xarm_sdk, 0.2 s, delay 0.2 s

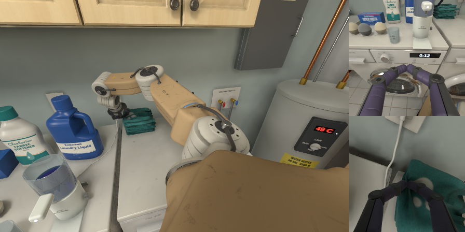R 509 -662 83, 27 -60 -76, -70 -66 27, 0, tips 0 -8 145, 0 8 144. L 338 32 61, 54 -73 -41, -81 -59 0, 0, tips 0 7 145, 0 -7 146. Base. Head -75 32. Camera 48 -88 500, 23 -82 -52, -96 -27 0
right.set_servo_cartesian([508.6, -662.5, 83.0, 160.4, -36.6, -34.5])
right.set_gripper_position(0)
right.move_thumb(0.0, -8.1, 144.6)
right.move_index(0.0, 8.2, 144.4)
left.set_servo_cartesian([338.2, 31.5, 60.7, 179.9, -65.6, -53.6])
left.set_gripper_position(0)
left.move_thumb(0.0, 6.8, 144.9)
left.move_index(0.0, -6.8, 145.9)
base.move(0.0, 0.0, 0.0)
head.move(-74.6, 31.5)

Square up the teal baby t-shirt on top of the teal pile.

right.set_servo_cartesian([509.4, -661.8, 80.6, 162.2, -37.1, -36.7])
right.move_thumb(0.0, -11.1, 144.5)
right.move_index(0.0, 9.3, 144.4)
left.set_servo_cartesian([338.2, 31.4, 60.7, 179.9, -65.7, -53.6])
left.move_thumb(0.0, 4.1, 143.7)
left.move_index(0.0, -3.5, 144.5)
base.move(0.2, -0.2, 0.0)
